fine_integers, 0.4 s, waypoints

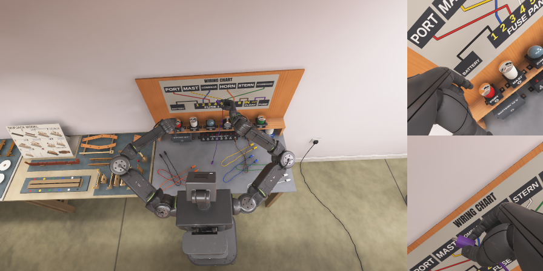R 572 -100 606, 49 85 -17, 87 -50 0, 3, tips 15 28 104, 15 49 106, 6 38 52, -8 36 47, -18 35 43. L 530 172 431, 0 0 -100, -100 0 0, 60, tips 13 11 103, 13 -88 104, 5 -37 63, -8 -34 55, -18 -32 50. Base. Camera -166 -60 1538, 50 5 -87, -1 -100 -6
57191,-10036,60624,-17384,-10114,-14623,253,1470,2838,10442,1494,4894,10552,552,3809,5243,-824,3563,4747,-1810,3478,4317,53001,17189,43103,22213,-22181,-1,6047,1273,1062,10321,1315,-8835,10410,517,-3655,6257,-846,-3396,5526,-1809,-3233,5038,0,0,0

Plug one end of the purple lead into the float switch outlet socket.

57379,-10447,60517,-17383,-10078,-14619,0,1666,4962,9612,1711,2781,9607,550,3812,5239,-838,3509,4780,-1780,3480,4317,53146,16837,43078,22216,-22194,-34,6031,1265,1035,10330,1305,-8908,10413,487,-3633,6286,-850,-3411,5519,-1791,-3231,5033,0,0,0
